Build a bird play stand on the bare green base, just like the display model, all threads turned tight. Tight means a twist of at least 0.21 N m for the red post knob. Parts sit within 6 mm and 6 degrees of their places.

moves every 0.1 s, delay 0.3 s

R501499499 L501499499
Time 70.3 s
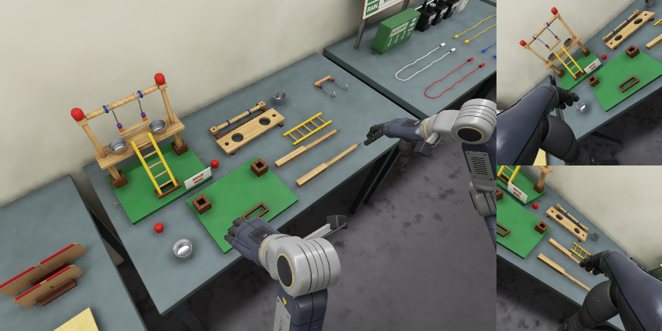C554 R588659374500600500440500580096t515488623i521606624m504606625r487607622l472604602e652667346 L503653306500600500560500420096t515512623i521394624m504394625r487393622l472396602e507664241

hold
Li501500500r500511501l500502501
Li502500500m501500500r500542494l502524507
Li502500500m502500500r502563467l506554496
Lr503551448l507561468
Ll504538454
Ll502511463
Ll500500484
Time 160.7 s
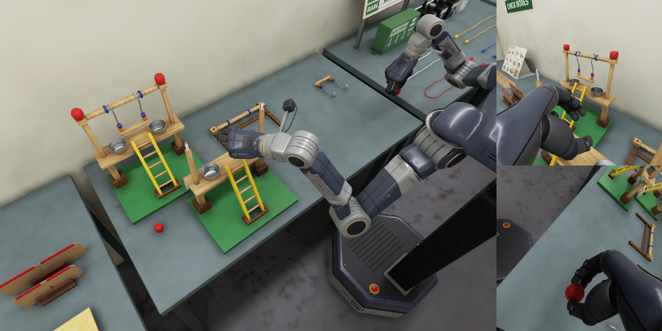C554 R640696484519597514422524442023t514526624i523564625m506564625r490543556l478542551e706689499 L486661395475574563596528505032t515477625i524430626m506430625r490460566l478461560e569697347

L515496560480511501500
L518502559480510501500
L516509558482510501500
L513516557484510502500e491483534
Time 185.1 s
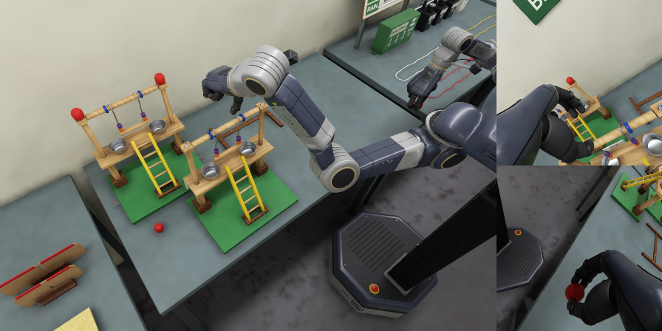C554 R655696464520597514423524441023t514526624i524564625m506564625r490543556l478542551e727672503 L482627391487598514563519425044t515483625i524424626m507424625r490460566l478461560e547644353

R502479499e500480500 L502479499e500479501
R501475500e498476502 L502474500e500474502
R501474500e497476502 L502473500e500473502
R501477500e499479501 L502477500e500477502
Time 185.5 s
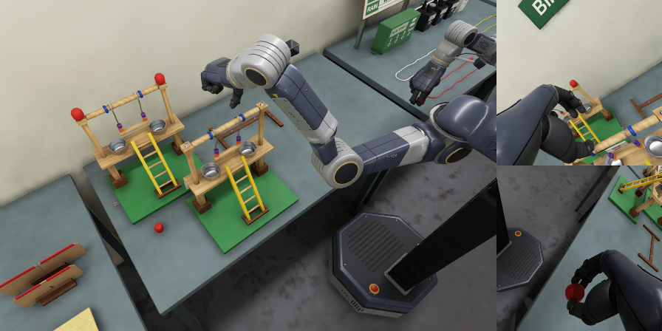C554 R655689464520597514423524442023t514526624i524564625m506564625r490543556l478542551e727666503 L482621391487598514563519425044t515483625i524424626m507424625r490460566l478461560e547638352

R502480500e500480500 L502479500e500479501
R502482499e500482500 L502481500e500481501
R502482499e500482500 L502481499e500481501
R501482500e500482500 L502481499e500481501
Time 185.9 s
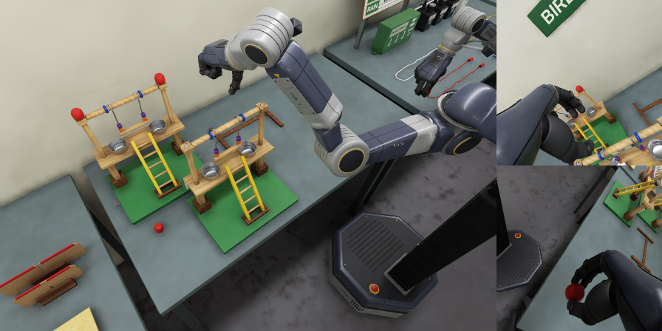C554 R655679464520597514423524442023t514526624i524564625m506564625r490543556l478542551e726656504 L482611391487598514563519425044t515483625i524424626m507424625r490460566l478461560e547628352

R501481500e500482500 L502481500e500481501
R501481500e500482499 L502481500e500481501
R502480500e500481499 L502479500e500479501
R502479499e500479500 L502478499e500478501
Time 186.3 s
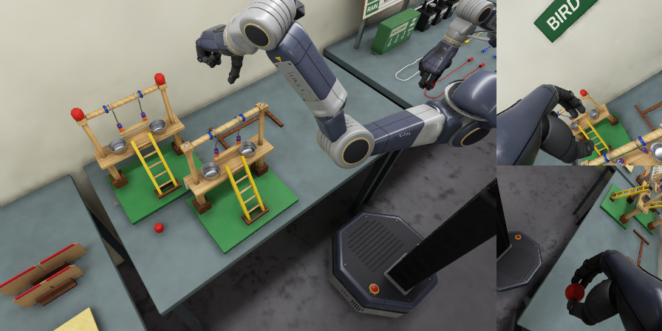C554 R655671464520597514423524442023t514526624i524564625m506564625r490543556l478542551e726648504 L482602391487598514563519425044t515483625i524424626m507424625r490460566l478461560e547619352

R502478499e500479500 L502478499e500478502
R502479500e500479500 L502478500e500478501
R501481500e500481500 L502480500e500480501
R501481500e500481500 L502480499e500480501
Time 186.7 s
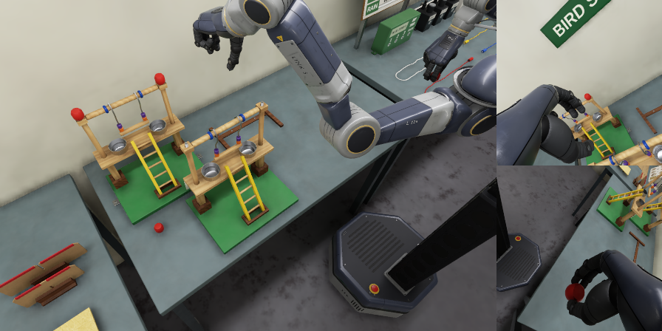C554 R655662464520597514423524442023t514526624i524564625m506564625r490543556l478542551e726639504 L482594391487598514563519425044t515483625i524424626m507424625r490460566l478461560e547611352

R502480500e500480500 L502479500e500479501
R502481500e500481500 L502480500e500480501
R502481499e499482500 L502481499e500481502
R501482499e499483500 L502481499e500482501
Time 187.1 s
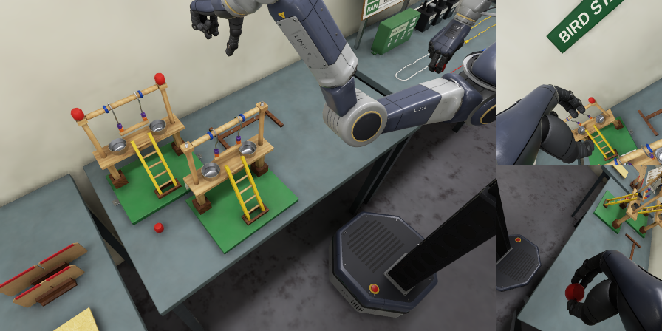C554 R655653464520597514423524441023t514526624i524564625m506564625r490543556l478542551e726631504 L482585391487598514563519425044t515483625i524424626m507424625r490460566l478461560e547602352

R501481500e500482500 L502481500e500481501
R502482500e501482499 L502482500e500482501
R502486500e502484498 L502485500e500485500
R502492499e502489498 L502490500e500490500
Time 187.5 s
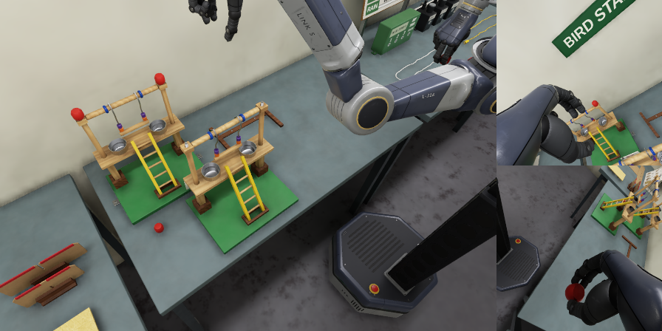C554 R655645464520597514423524442023t514526624i524564625m506564625r490543556l478542551e726622504 L482577391487598514563519425044t515483625i524424626m507424625r490460566l478461560e547594352

R502496499
hold
hold
Rt499512497m501494498
